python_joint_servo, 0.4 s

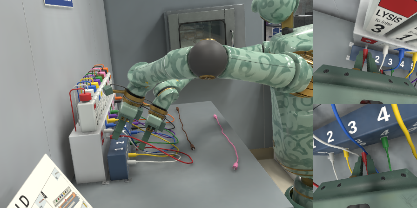R joints 103 -5 -106 66 -124 61 -128, 620 127 46, 44 28 -85, 27 -95 -17, 12. L joints 126 41 -121 93 -119 68 -125, 657 264 142, 50 6 -86, 27 -96 9, 12. Torso joints 234. Base. Camera 246 1250 504, 25 -93 -25, -97 -24 -9
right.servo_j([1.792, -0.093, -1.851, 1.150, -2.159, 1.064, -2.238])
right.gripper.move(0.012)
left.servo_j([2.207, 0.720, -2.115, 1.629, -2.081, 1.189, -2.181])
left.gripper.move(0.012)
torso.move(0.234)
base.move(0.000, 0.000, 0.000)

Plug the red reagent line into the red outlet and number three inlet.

right.servo_j([1.782, -0.097, -1.843, 1.109, -2.137, 1.044, -2.290])
right.gripper.move(0.000)
left.servo_j([2.193, 0.702, -2.105, 1.578, -2.055, 1.179, -2.222])
left.gripper.move(0.000)
